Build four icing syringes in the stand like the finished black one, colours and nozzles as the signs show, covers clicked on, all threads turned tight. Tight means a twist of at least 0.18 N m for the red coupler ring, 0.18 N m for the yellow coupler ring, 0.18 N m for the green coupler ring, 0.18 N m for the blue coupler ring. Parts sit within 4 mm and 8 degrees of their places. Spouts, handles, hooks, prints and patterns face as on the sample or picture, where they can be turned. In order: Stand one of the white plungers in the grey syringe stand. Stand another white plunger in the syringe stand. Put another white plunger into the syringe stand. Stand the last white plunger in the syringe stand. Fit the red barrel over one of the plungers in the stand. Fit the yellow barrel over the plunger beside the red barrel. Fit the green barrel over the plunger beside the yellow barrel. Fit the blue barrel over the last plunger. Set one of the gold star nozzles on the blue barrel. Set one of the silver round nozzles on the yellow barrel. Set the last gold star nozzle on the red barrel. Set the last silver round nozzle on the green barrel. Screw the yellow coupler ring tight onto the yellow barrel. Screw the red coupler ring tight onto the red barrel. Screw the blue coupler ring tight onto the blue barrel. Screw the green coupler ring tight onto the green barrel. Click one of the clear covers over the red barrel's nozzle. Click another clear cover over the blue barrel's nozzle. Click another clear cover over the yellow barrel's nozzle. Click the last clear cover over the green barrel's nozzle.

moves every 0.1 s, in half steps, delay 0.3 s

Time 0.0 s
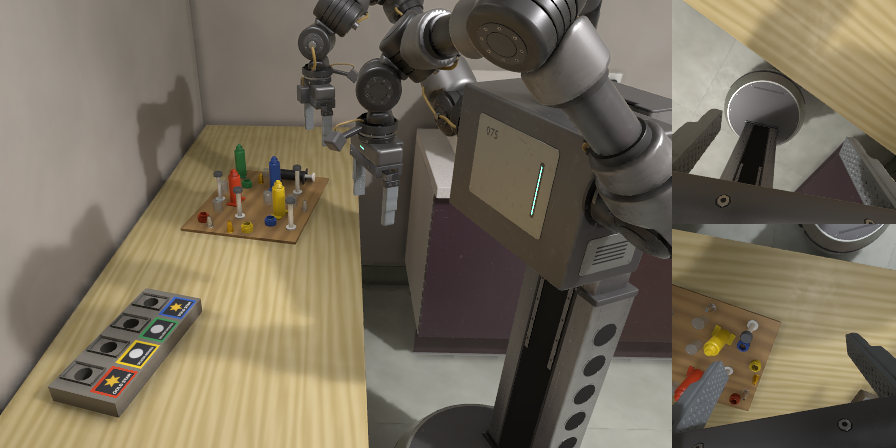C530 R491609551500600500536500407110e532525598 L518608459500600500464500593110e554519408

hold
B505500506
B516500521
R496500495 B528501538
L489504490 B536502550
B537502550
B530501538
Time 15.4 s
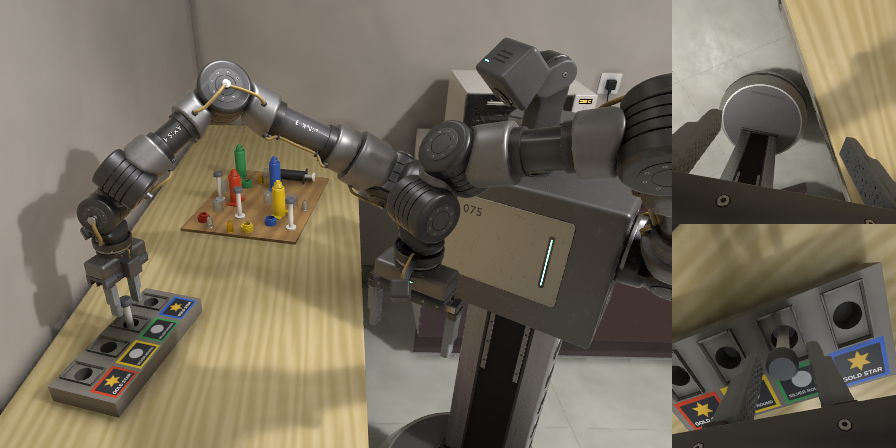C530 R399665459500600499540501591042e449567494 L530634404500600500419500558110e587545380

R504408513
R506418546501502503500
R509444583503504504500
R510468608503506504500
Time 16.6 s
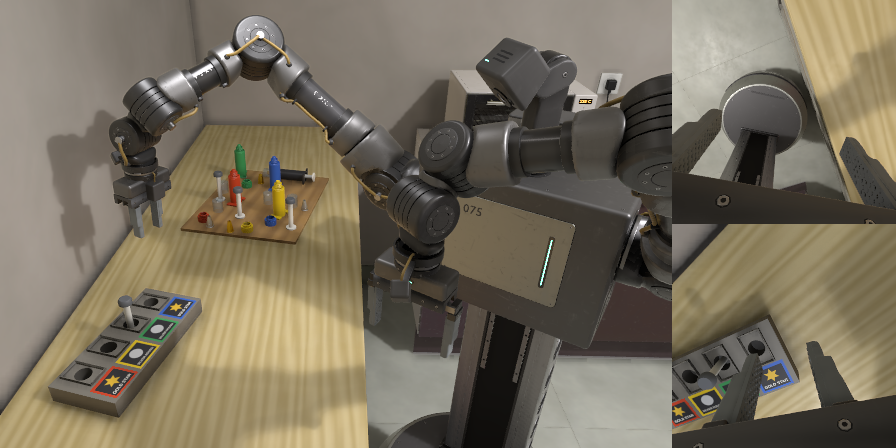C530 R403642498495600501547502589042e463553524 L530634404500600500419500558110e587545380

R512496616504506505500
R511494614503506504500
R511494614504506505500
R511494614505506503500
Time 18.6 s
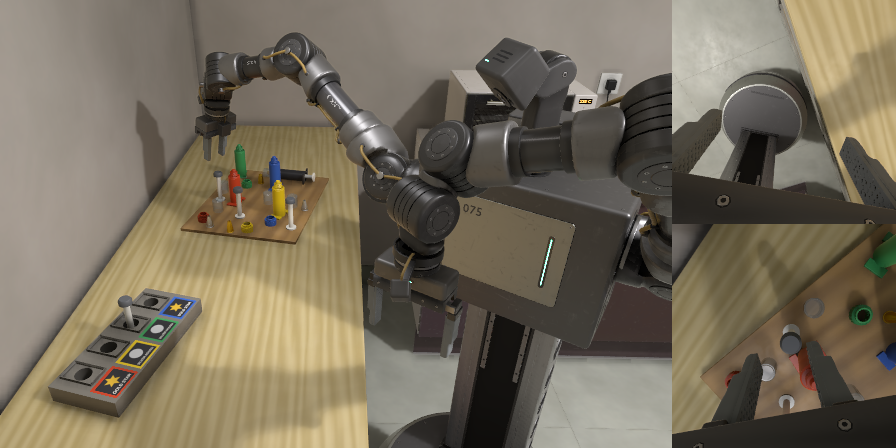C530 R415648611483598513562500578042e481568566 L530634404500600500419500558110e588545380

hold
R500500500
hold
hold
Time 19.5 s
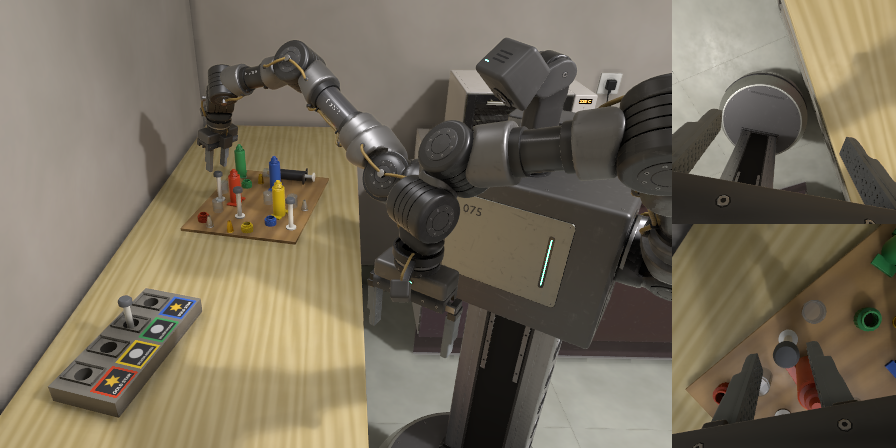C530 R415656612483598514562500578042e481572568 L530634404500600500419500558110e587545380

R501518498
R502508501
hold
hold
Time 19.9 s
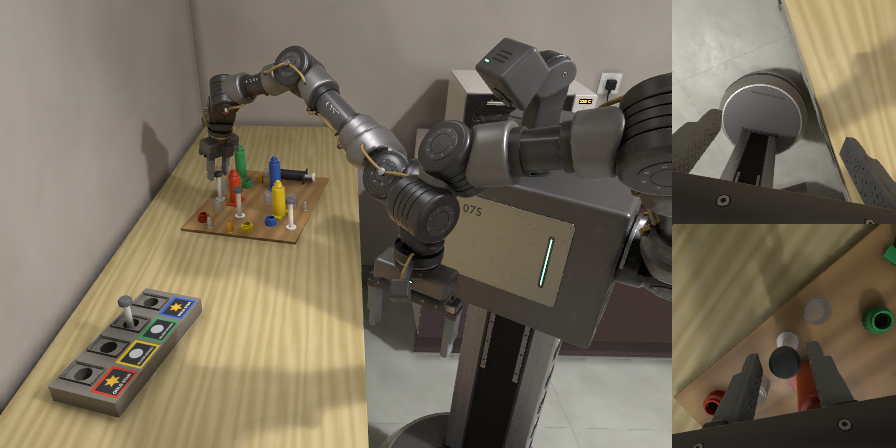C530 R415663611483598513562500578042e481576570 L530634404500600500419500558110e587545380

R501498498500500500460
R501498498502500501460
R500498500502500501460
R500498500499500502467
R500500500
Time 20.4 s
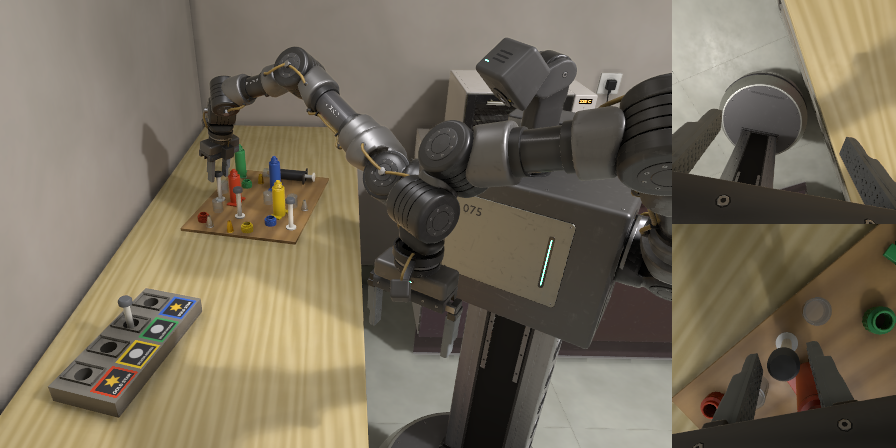C530 R415664612483598513562500578042e481576570 L530634404500600500419500558110e587545380

hold
hold
hold
R499478493
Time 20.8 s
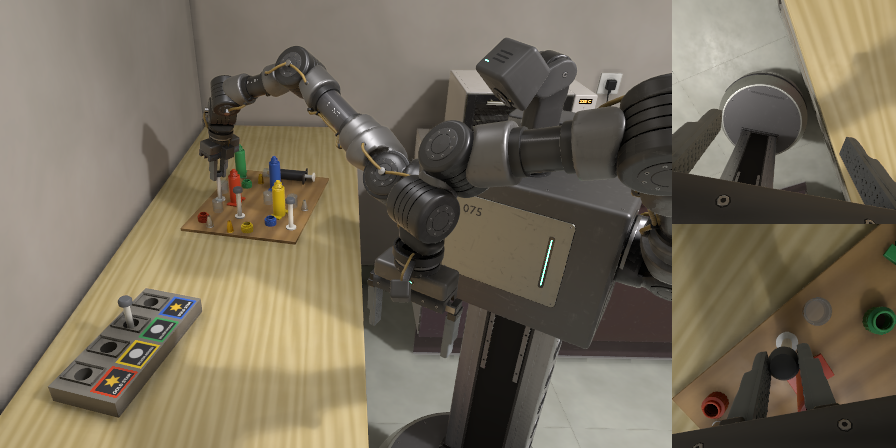C530 R415664612482597514562500578026e481576571 L530634404500600500419500558110e587545380

R499456484
R498434465500496500500
R495426444500492500500
R492440419502488501500
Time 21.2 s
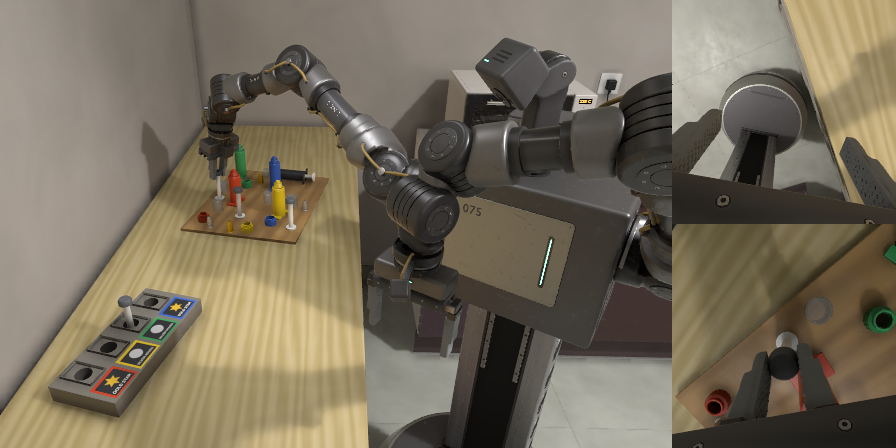C530 R415661611482597514562500578026e482575570 L530634404500600500419500558110e587545380

R489462400501486503500
R486478392499486502500
R487484390499486502500
R487488390499484502500
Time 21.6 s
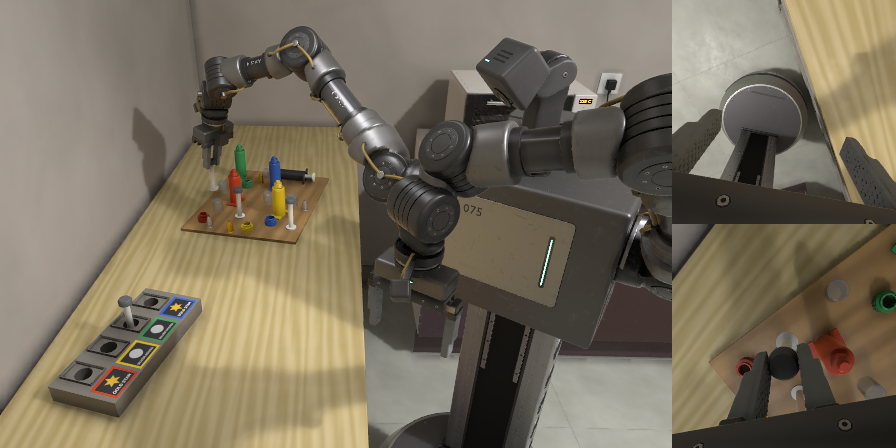C530 R414648597481597514557500582026e485564566 L530634404500600500419500558110e587545380

R488488388499484502500
R488488388499484502500
R487488390499486502500
R487488390498486504500
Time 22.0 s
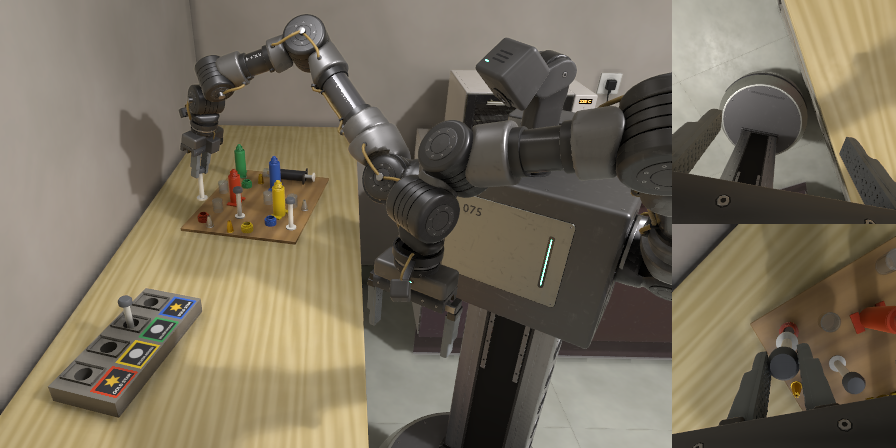C530 R411645574478597512548500588026e486557562 L530634404500600500419500558110e587545380

R485486389498484504500
R488486388499484502500
R488488388499486502500
R488488388501486503500
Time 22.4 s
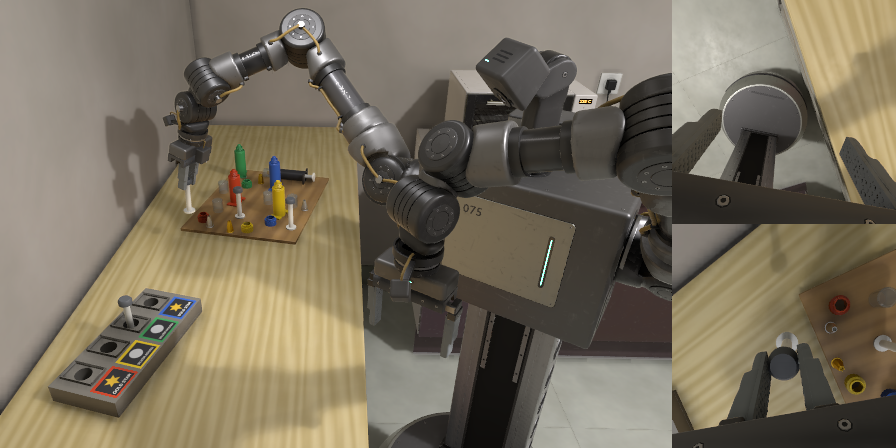C530 R408643551475596509539501592026e484554556 L530634404500600500419500558110e587545380

R486488387499484502500
R487488390499484502500e471486447
R487488390498484504500e473486443
R488486388498486504500
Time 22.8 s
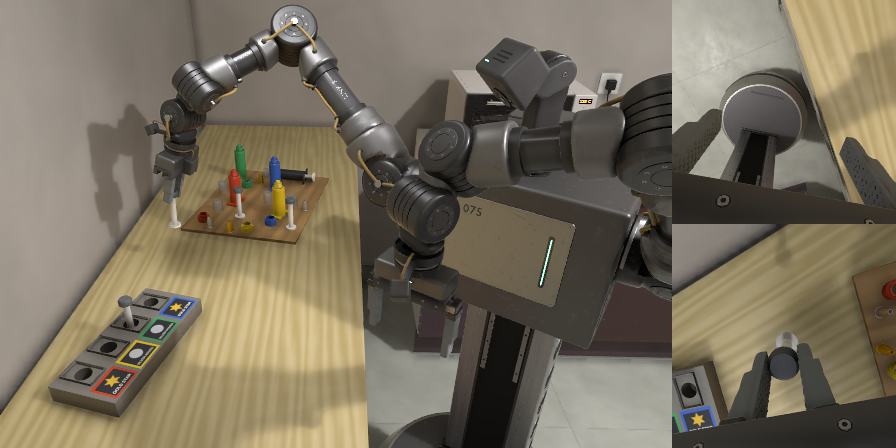C530 R405640528473596507528501596026e479551548 L530634404500600500419500558110e587545380

R489486386499486502500
R488488388499484502500e464506448
R485488389498484504500e466508449
R487488390498484504500e468510445
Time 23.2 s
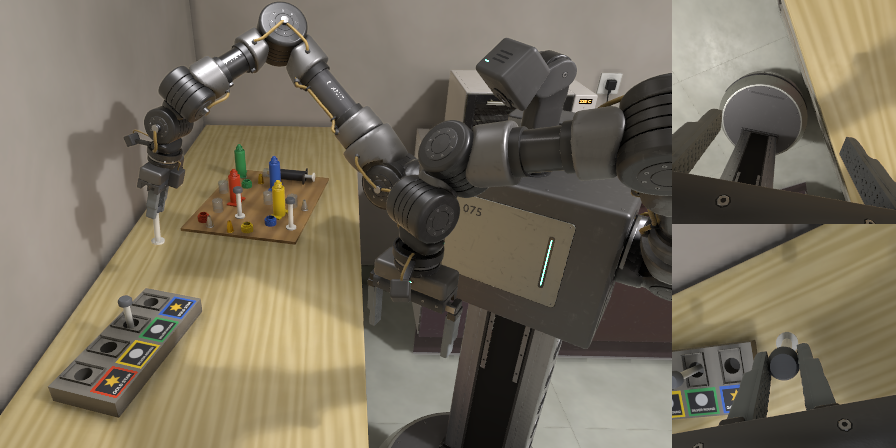C530 R403637504471596503518502598026e473548536 L530634404500600500419500558110e587545380

R488488388499484502500e469508434
R488490388499486502500e469512434
R486494387498486504500e470514431
R487506390498484504500e470520431
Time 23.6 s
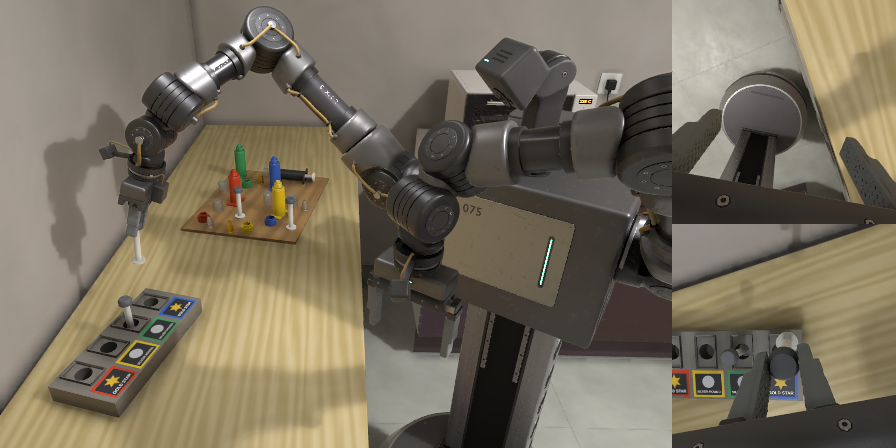C530 R400635481469595500506502600026e466549524 L530634404500600500419500558110e587545380

R487520394496484503500e470526431
R490546414497488501500e468534439
R494568434499492502500e469538450
R496570455499494502500
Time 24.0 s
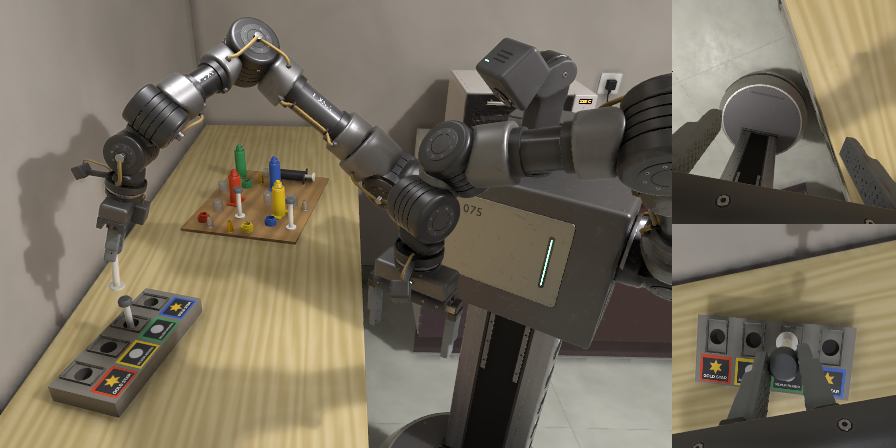C530 R397635458468595496495503600026e460552509 L530634404500600500419500558110e587545380

R495560470
R498538483
R500522491499498502500
R500508496
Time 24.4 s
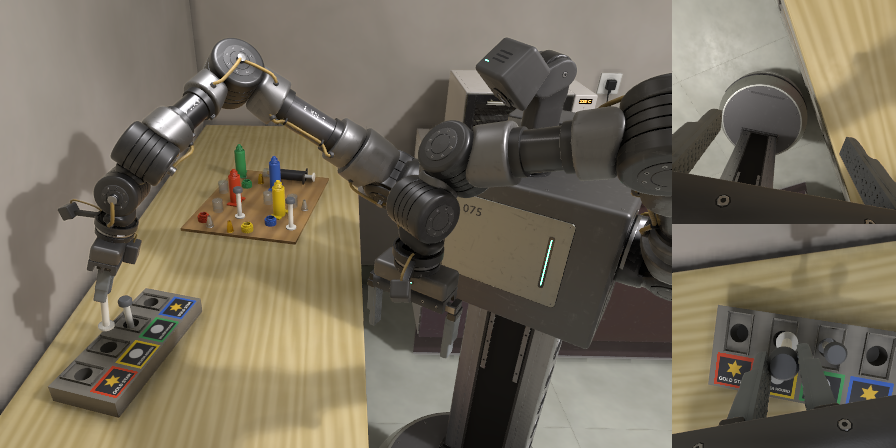C530 R396648445467594494490503599026e454559497 L530634404500600500419500558110e587545380

hold
hold
R500514500499500497500
R501528498500500496500
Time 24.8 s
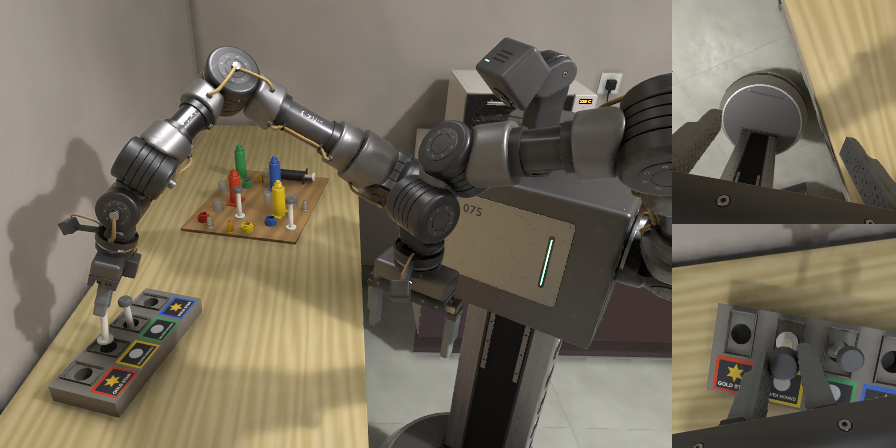C530 R395653443467594493489504599026e452562495 L530634404500600500419500558110e587545380

R504530502
R505522503
R507512504
R504504500
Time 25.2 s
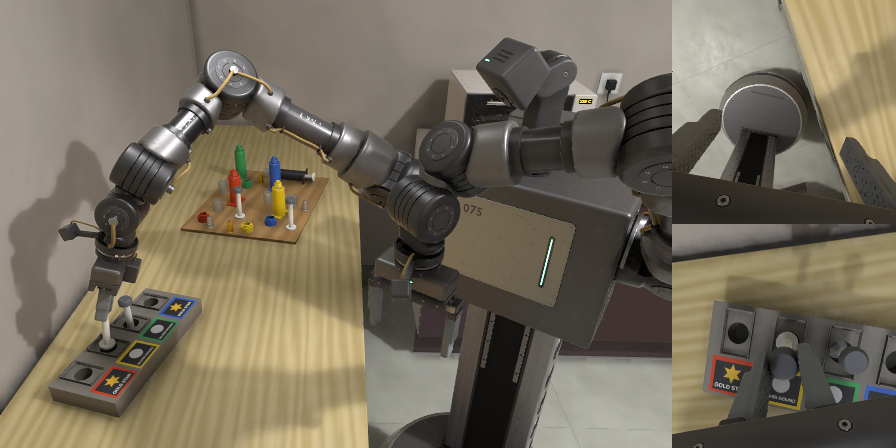C530 R395656443469595493489504599026e451564494 L530634404500600500419500558110e587545380

hold
hold
R495516497505500487500
R487530495508500480500
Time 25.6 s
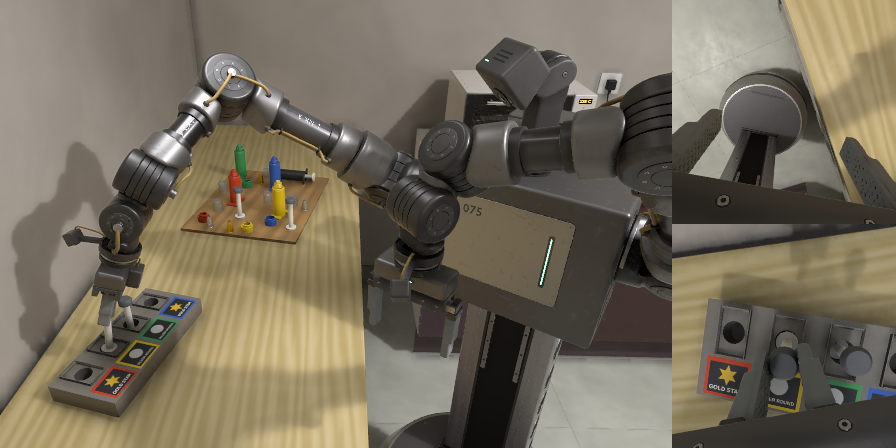C530 R396658443468594492489504599026e450565495 L530634404500600500419500558110e587545380

R487530495506500483500
R491520495505500491517
R498508499
hold
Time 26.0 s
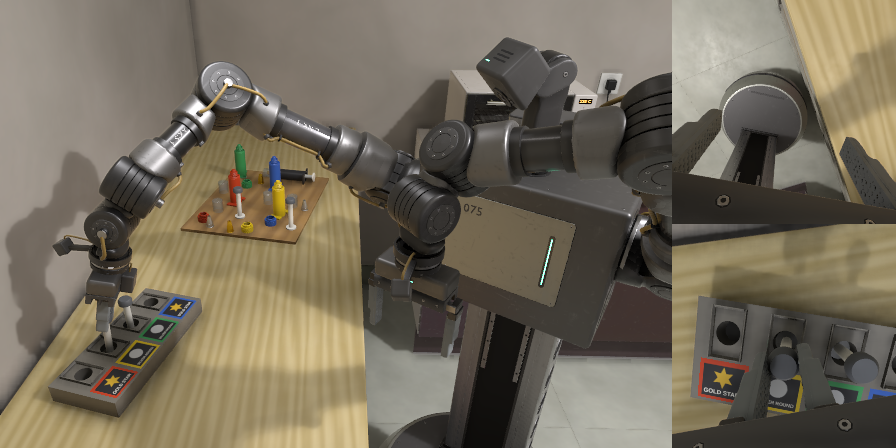C530 R394662442477597496489501599026e449568490 L530634404500600500419500558110e587545380

hold
hold
hold
hold
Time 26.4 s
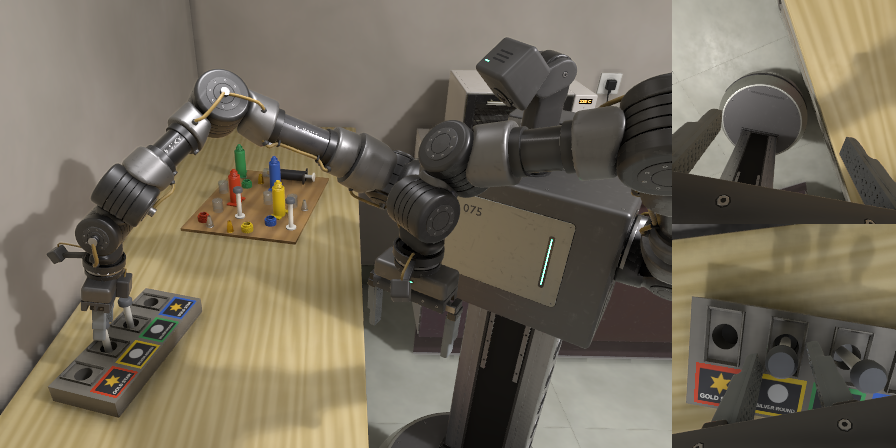C530 R394664442479598497489500599043e448570486 L530634404500600500419500558110e587545380

hold
R500476500
R500450500
R503420504
R506406514500502500500e519462523
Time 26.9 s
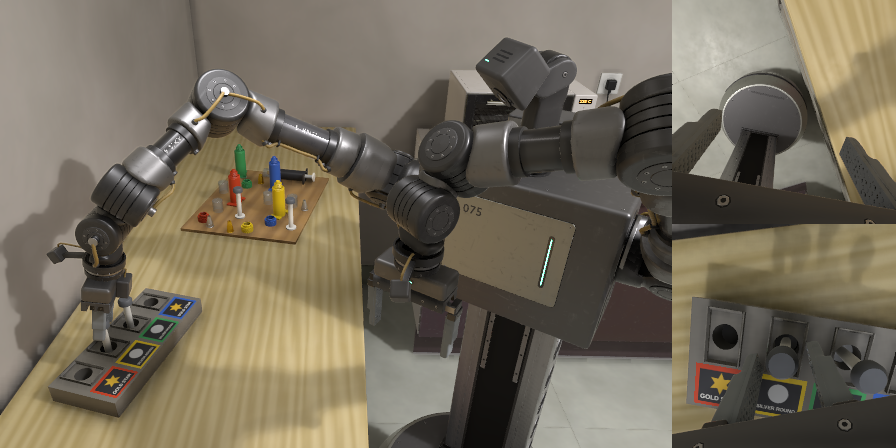C530 R394664442479598497489500599043e448570486 L530634404500600500419500558110e587545380

R515420550501506498500e515468555
R525448587500510496500
R529472609501510494500
R533486616501512494500
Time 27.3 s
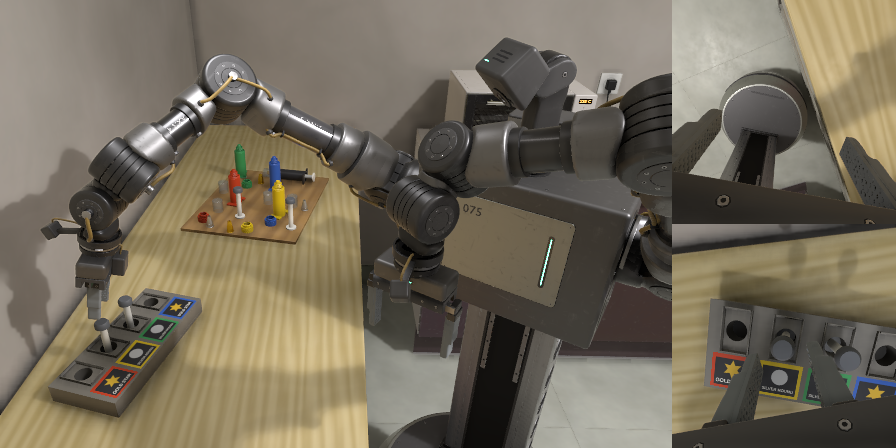C530 R394650443479598497489500599043e452563489 L530634404500600500419500558110e587545380

R534494617501512494500
R534498614501512494500
R534500614503512495500e525506600
R534502617503512495500e528510598
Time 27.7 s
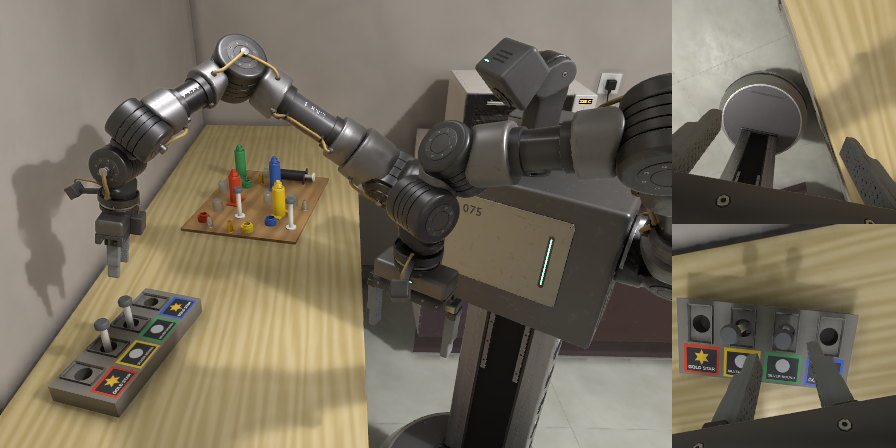C530 R400642463482598499497501600043e454559508 L530634404500600500419500558110e587545380

R533502616500512496500e536508593
R534502614500512496500e547496580
R534502614501514494500e552488569
R535500615501514494500e551492567
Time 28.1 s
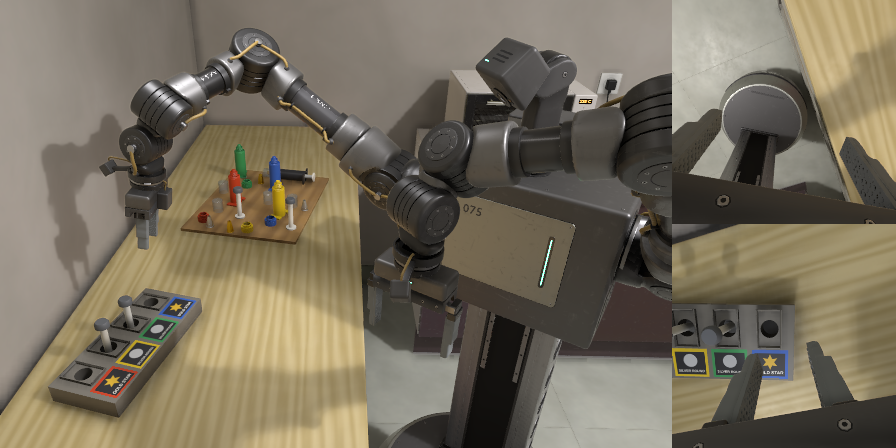C530 R406642487485599500505501600043e459560530 L530634404500600500419500558110e587545380

R534500617501512494500
R533500616500512496500
R532500618500512496500
R533500616501512494500
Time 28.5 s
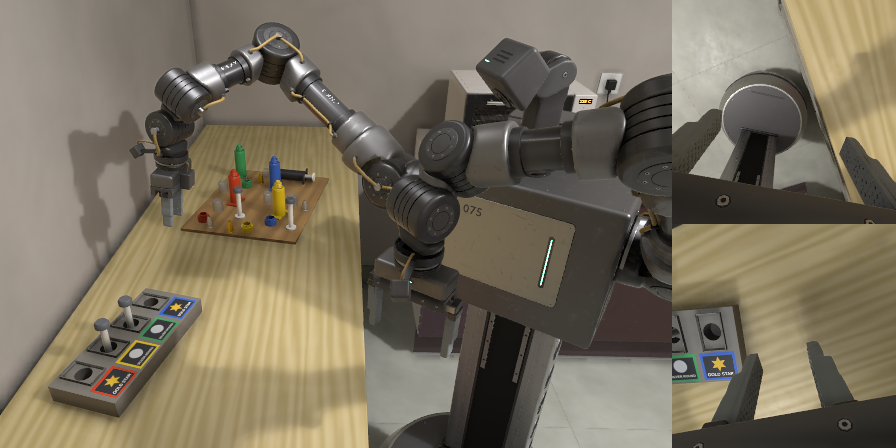C530 R413642511489599501514501599043e469560547 L530634404500600500419500558110e588545380

R535498615501512494500
R535498612500512496500
R534498614500512496500
R532500613500512496500
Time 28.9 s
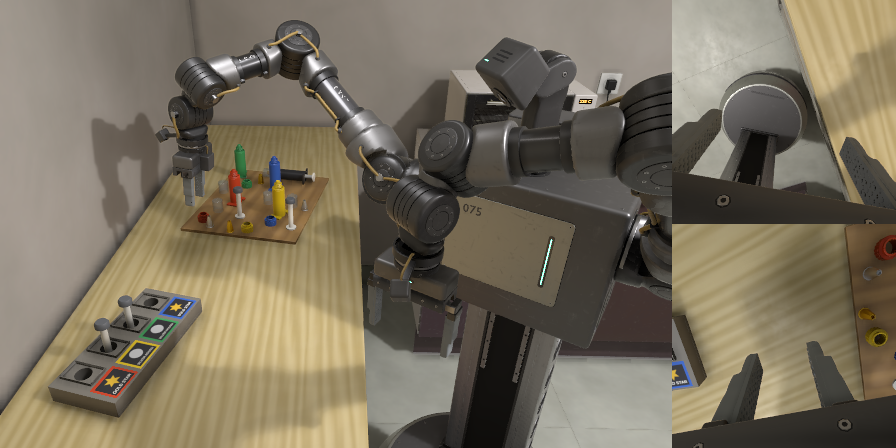C530 R420642535493600501523501597043e481560559 L530634404500600500419500558110e587545380

R531504615500512496500
R531508610500512496500
R531518606500512496500
R528530595500510496500
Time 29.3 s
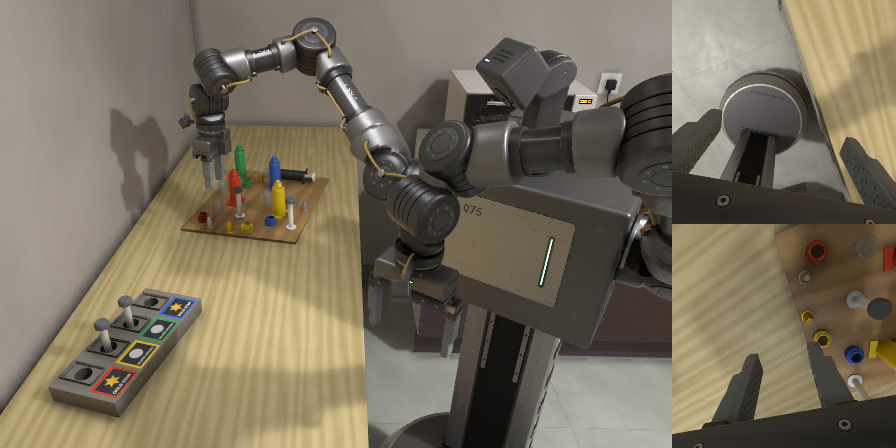C530 R427642559496600500531501595043e490560566 L530634404500600500419500558110e587545380

R518544565501508498500
R508554533
R503544508
R500526500
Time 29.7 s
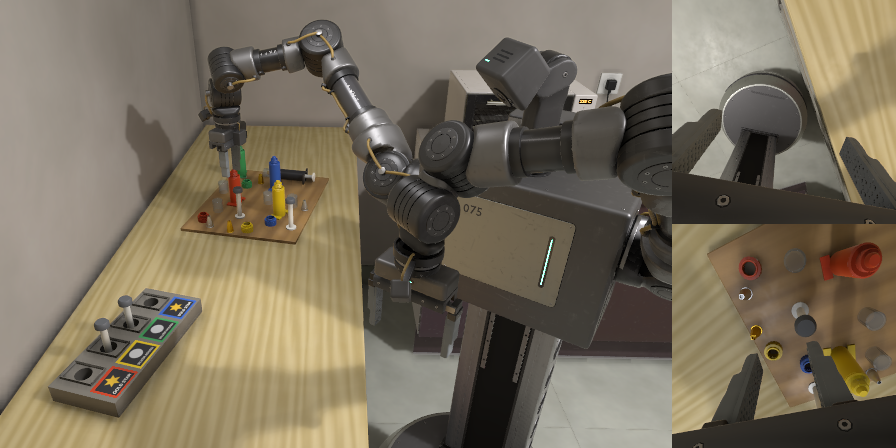C530 R433646580499600499539501592043e494562570 L530634404500600500419500558110e587545380

R501510498
hold
hold
R500500500
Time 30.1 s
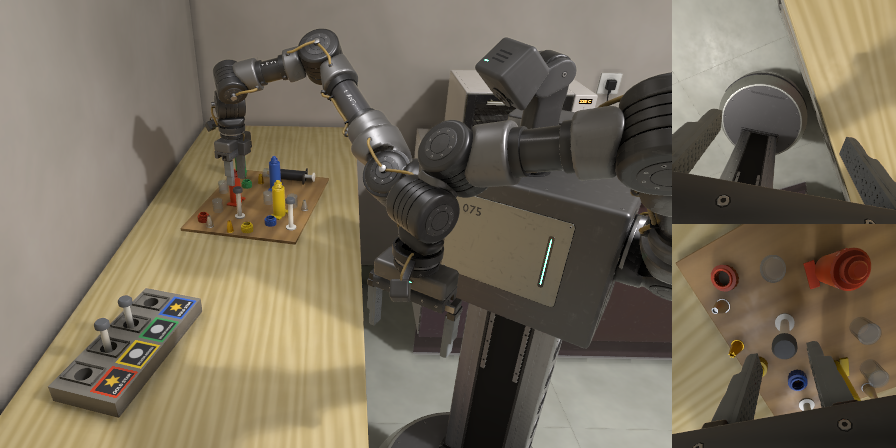C530 R434655585500600500540500592043e494567573 L530634404500600500419500558110e587545380

hold
R501506498
R503516499
R503528499501500498500
R502538501
R500536500
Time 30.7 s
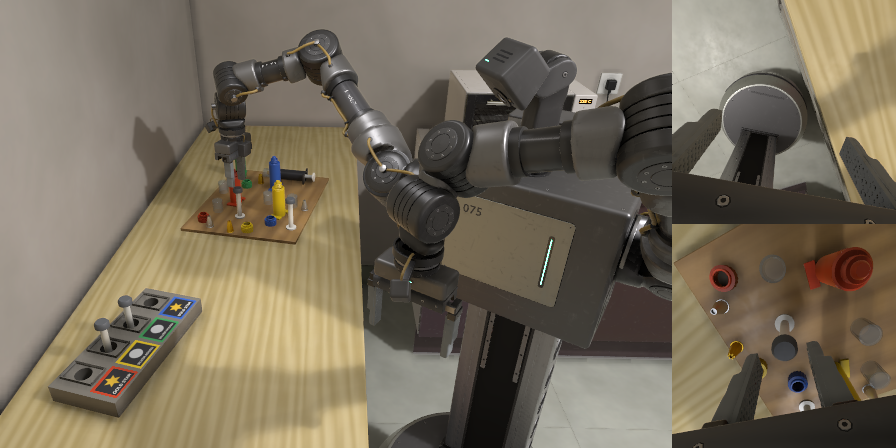C530 R434655585499600500540500592043e494568574 L530634404500600500419500558110e587545380

R500526500
R501512498
hold
hold
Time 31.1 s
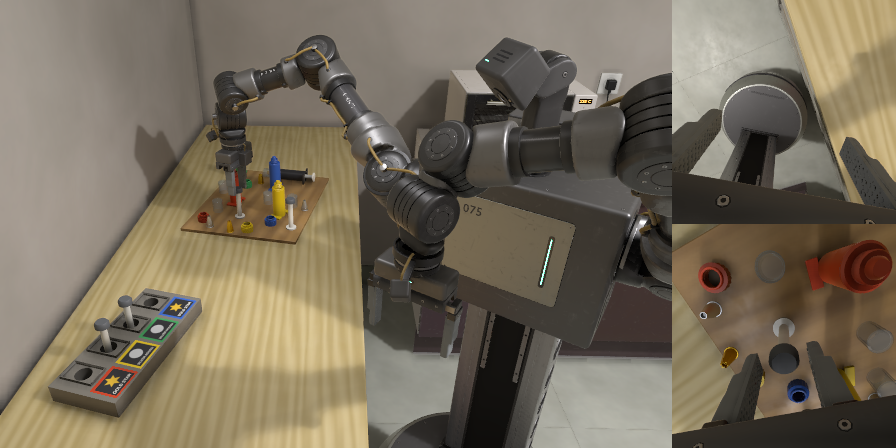C530 R434662585500600500540500592043e493571575 L530634404500600500419500558110e587545380

R502500501500500500460
R500500500500500500460
R500500500500500500460
R500498500500500500462
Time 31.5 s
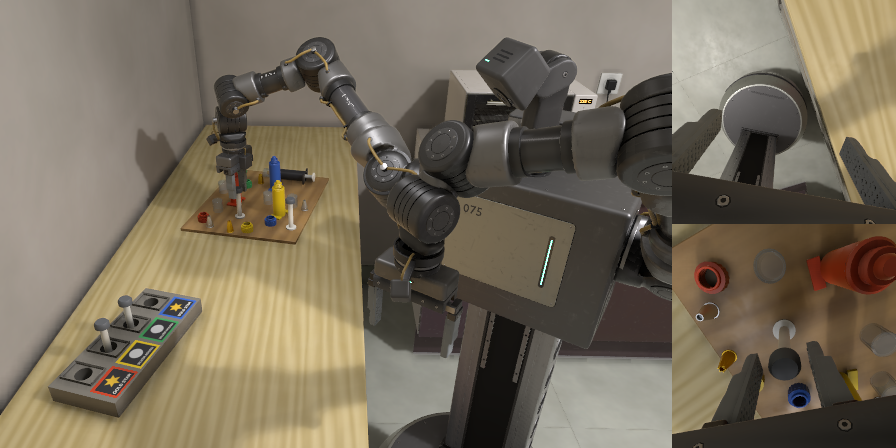C530 R434664585500600500540500592043e493572576 L530634404500600500419500558110e587545380

hold
hold
hold
hold
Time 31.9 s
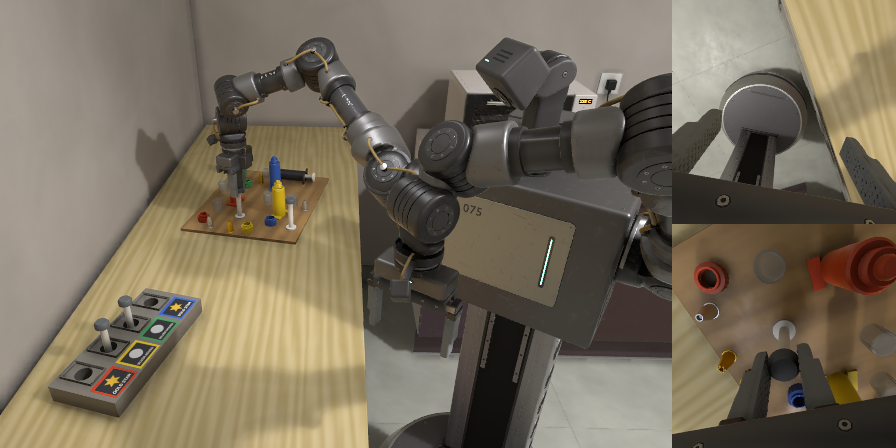C530 R434664585500600500540500592026e493572576 L530634404500600500419500558110e587545380

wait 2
R498480490
R495458479499500502500
R491438457
R486434436499500502500
R477448414499500502500
R473470399499500502500e481492484
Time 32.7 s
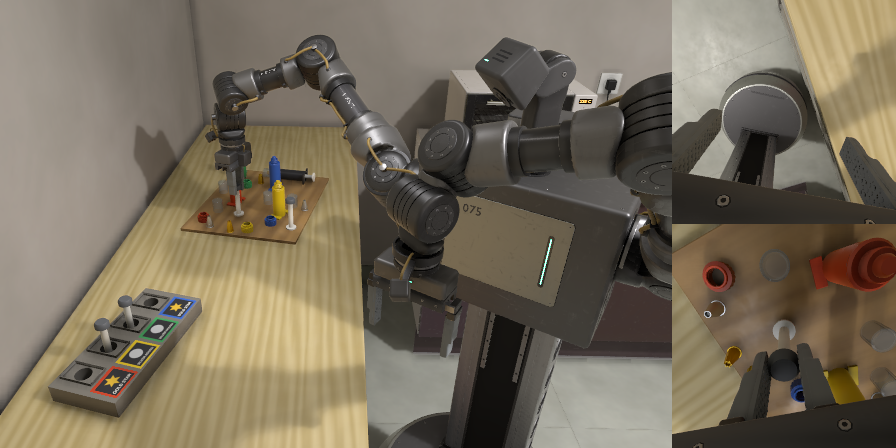C530 R434660583500600500540500592026e493570575 L530634404500600500419500558110e587545380

R471486391498500504500
R470494392498500504500e467496476
R471498391498500504500e461486466
R472500389498500504500e456492464
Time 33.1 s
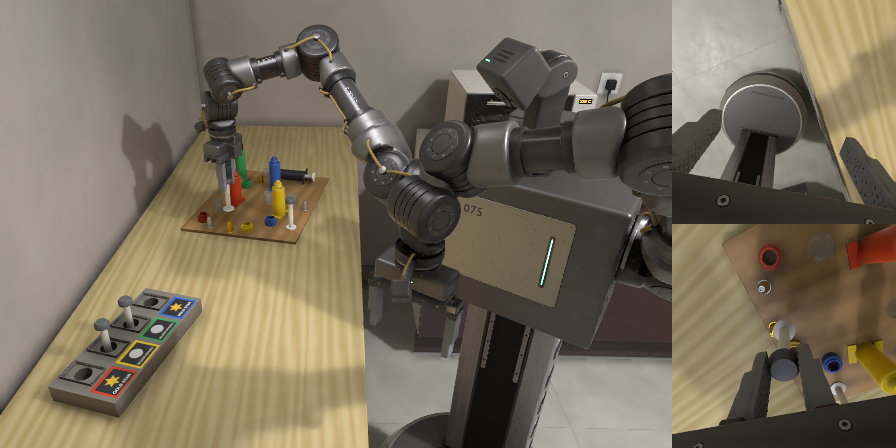C530 R430649566498600500540500592026e491565570 L530634404500600500419500558110e587545380

R472500389498500504500
R471502391498500504500
R472500393498500504500
R471500391498500504500
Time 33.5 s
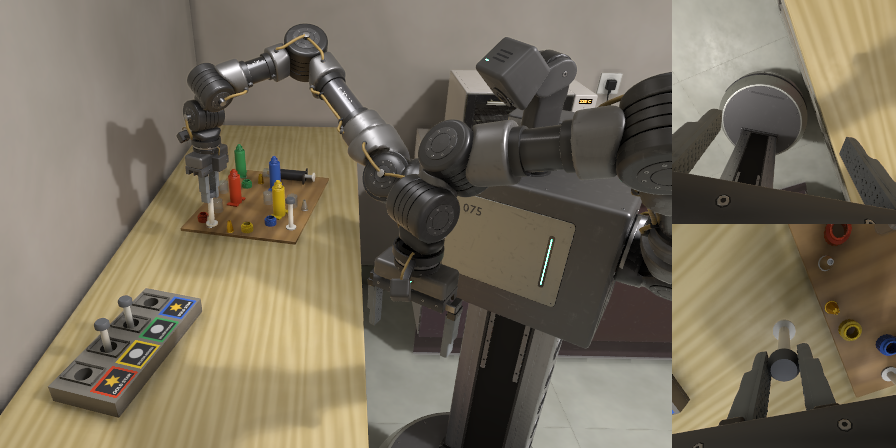C530 R424649544496600500540502591026e483563564 L530634404500600500419500558110e587545380

R473498391498500504500
R471500391498500504500
R471500391498500504500
R473502391498500504500
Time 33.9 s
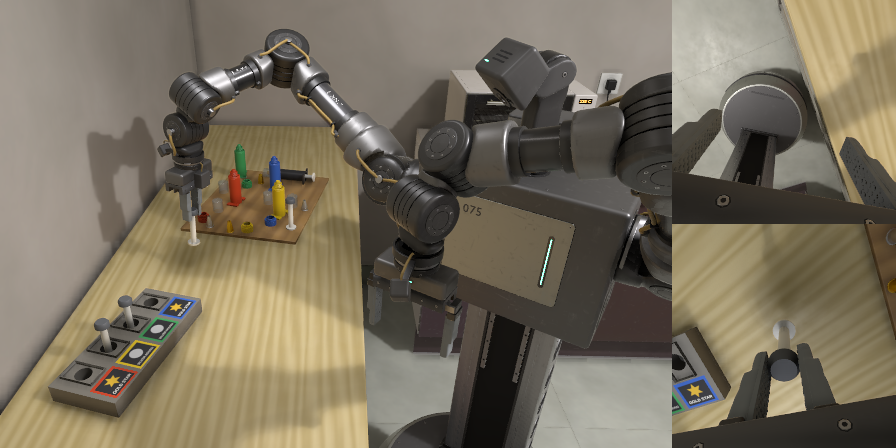C530 R417649521493600499540503591026e472565555 L530634404500600500419500558110e587545380

R473506394498500504500
R472512400500498504500
R478514417498498504500
R482514435498500504500
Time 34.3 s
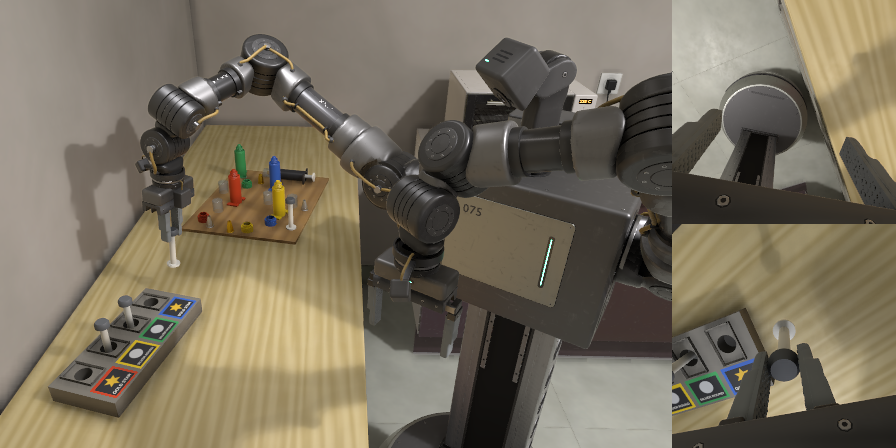C530 R412649498492600499541504591026e461565540 L530634404500600500419500558110e587545380

R487508460
R493504478
R498500490
hold
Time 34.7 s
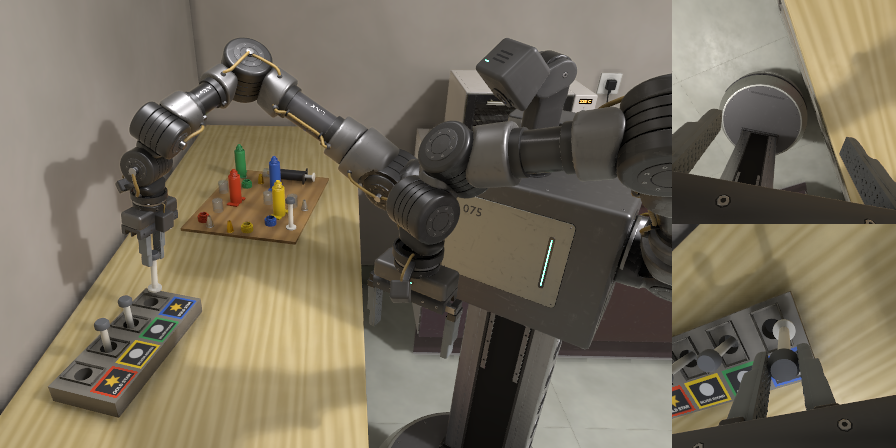C530 R407652480489599499540505591026e455564525 L530634404500600500419500558110e587545380

R500500500
hold
hold
R497514501499500502500
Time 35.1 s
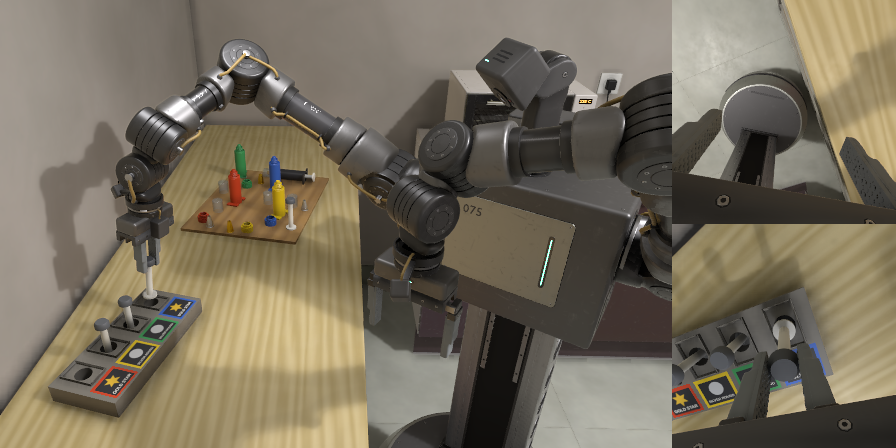C530 R406653477489599498540506591026e454564522 L530634404500600500419500558110e587545380

R497526501497500501500
R501530503
R506524501
R506512501
hold
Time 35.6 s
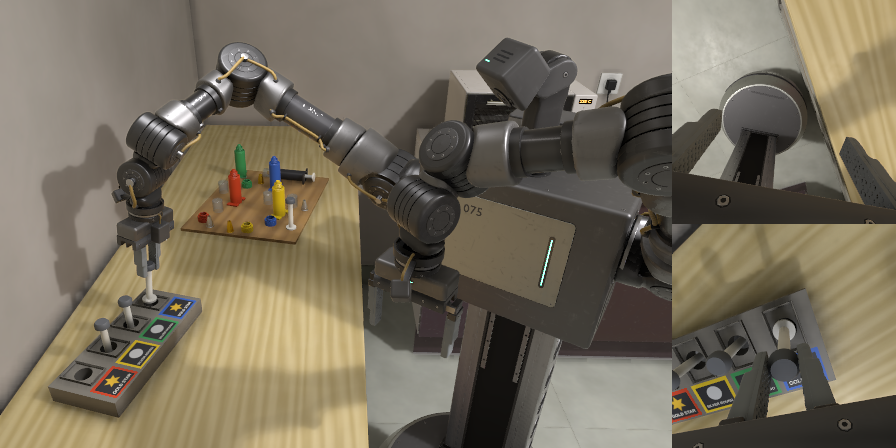C530 R406656477489599497540507591026e453566523 L530634404500600500419500558110e587545380

hold
hold
R492514498501500489500
R486528497504500479500
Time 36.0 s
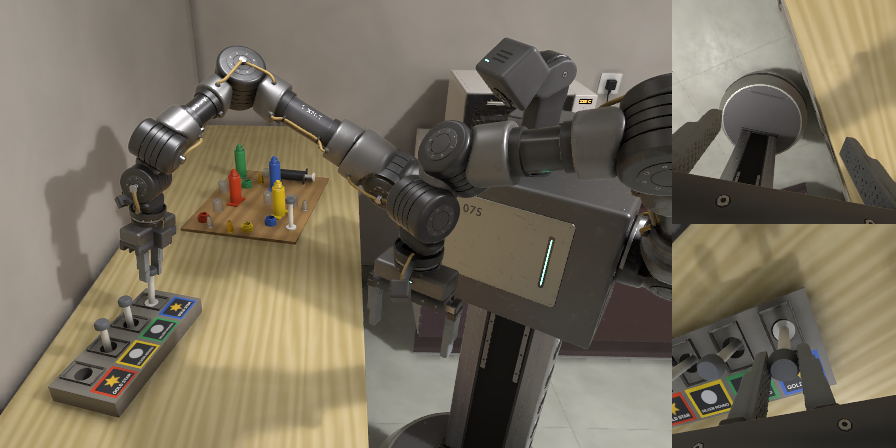C530 R406659477488599497540507591026e452568524 L530634404500600500419500558110e587545380

R486530497503500481500
R490522497501500489517
R498510499
hold
